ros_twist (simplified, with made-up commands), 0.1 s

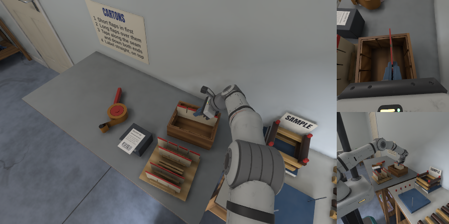R -146 726 114, -56 2 -83, 3 100 0, 2. Base. Head 111 53. Camera -103 219 786, -21 56 -80, 93 36 0

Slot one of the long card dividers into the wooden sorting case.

twist: {linear: {x: 0.002, y: -0.003, z: -0.052}, angular: {x: 0.00, y: 0.00, z: 0.00}}
gripper: {position: 0.000}
cmd_vel: {linear: {x: 0.000, y: 0.000}, angular: {z: 0.00}}
head: {pan: 0.00, tilt: 0.00}
